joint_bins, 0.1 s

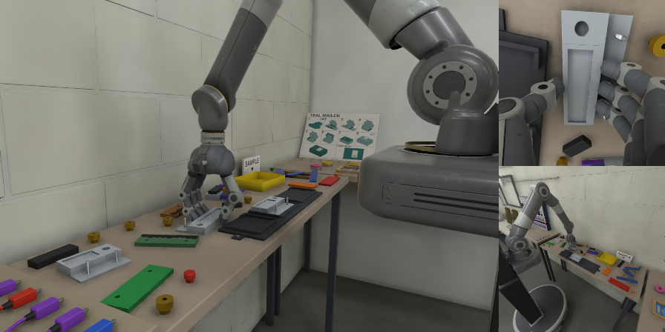R joints 2 34 4 115 -13 34 -18, 554 18 826, 3 1 -100, 96 27 3, 42, tips 0 -34 175, 30 31 177, 0 31 177, -30 31 177. Torso joints 737. Base. Camera 27 648 1085, 54 -82 -17, -84 -55 1

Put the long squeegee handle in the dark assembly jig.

128 124 128 129 128 131 128 45 128 128 128 128 128 128 128 128 128 128 128 128 128 128 128 128
